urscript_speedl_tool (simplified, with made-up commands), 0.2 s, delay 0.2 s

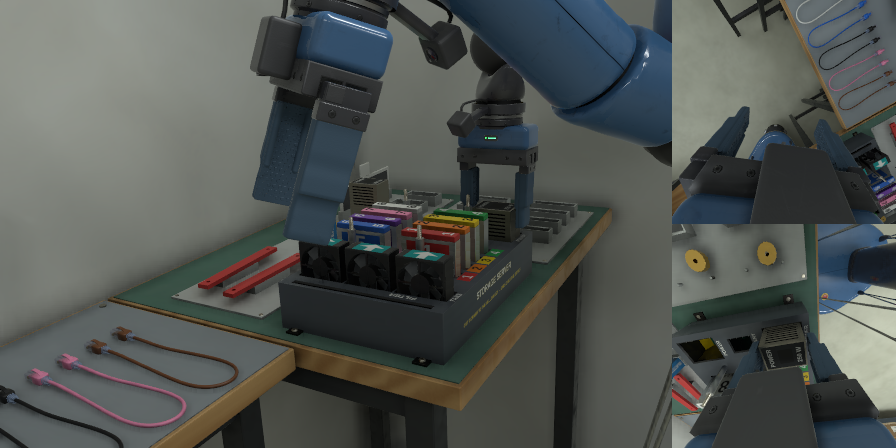R 200 266 874, -3 100 -5, 84 0 -55, 63. L -39 115 440, -33 94 -9, -29 0 96, 94. Base. Camera 352, -2 29 96, 100 7 0

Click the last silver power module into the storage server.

right: speedl(in_tool([-0.004, 0.000, -0.053, 0.00, 0.00, 0.00]), a=5)
right: rq_move(82)
left: speedl(in_tool([0.000, 0.000, 0.000, 0.00, 0.00, 0.00]), a=5)
left: rq_move(0)
set_base([0.000, 0.000, 0.00])
